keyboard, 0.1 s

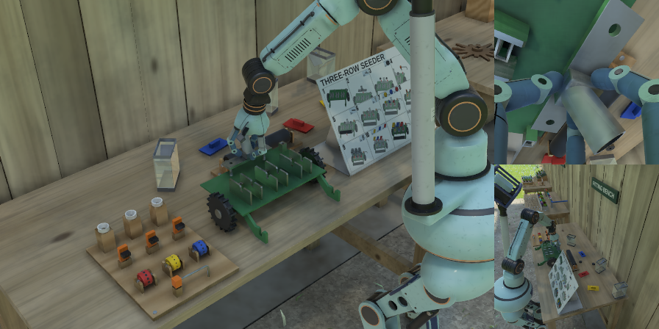R -31 931 1494, -14 98 16, -63 -21 75, 30, tips 0 -22 144, 21 11 145, -21 10 145. Base. Camera 1054, -2 55 84, 100 4 0

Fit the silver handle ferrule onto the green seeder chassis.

> f3 x15
